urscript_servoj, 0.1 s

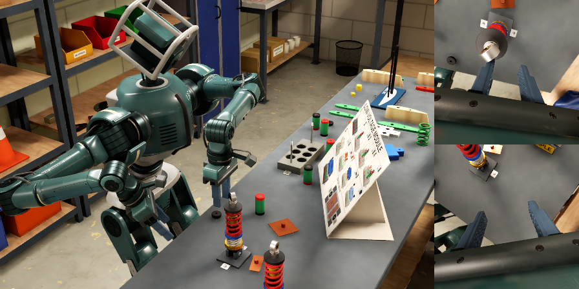R joints 118 109 -102 132 -75 76 -20, 329 -347 206, 38 38 -84, 71 -71 0, 66. L joints 109 -19 -95 60 -69 89 82, 399 -184 225, 0 0 -100, 5 -100 0, 38. Torso joints 440. Base. Camera 1085 -1222 1067, -49 73 -48, 84 54 -3
servoj([2.0680, 1.8970, -1.7864, 2.3059, -1.3175, 1.3256, -0.3446]) # right
rq_move(102) # right
servoj([1.9045, -0.3382, -1.6514, 1.0472, -1.2051, 1.5610, 1.4230]) # left
rq_move(167) # left
set_torso([0.440])
set_base([0.000, 0.000, 0.0000])

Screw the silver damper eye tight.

servoj([2.0678, 1.8967, -1.7871, 2.3049, -1.3178, 1.3251, -0.3451]) # right
servoj([1.9028, -0.2937, -1.6618, 1.0732, -1.1996, 1.5647, 1.4718]) # left
set_base([0.000, 0.000, 0.0003])
